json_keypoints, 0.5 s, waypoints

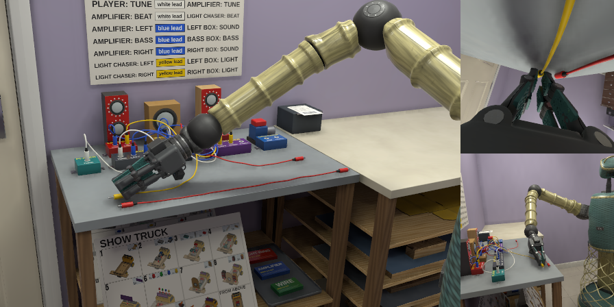R 901 -1 38, 43 77 -47, -87 49 0, 11. Base. Camera 131 739 503, 51 -79 -34, -83 -55 3
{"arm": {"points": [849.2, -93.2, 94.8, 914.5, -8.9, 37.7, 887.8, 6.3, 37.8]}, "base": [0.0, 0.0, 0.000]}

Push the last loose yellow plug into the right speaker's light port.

{"arm": {"points": [872.4, -158.2, 269.2, 916.5, -86.7, 182.9, 897.2, -83.5, 178.1]}}
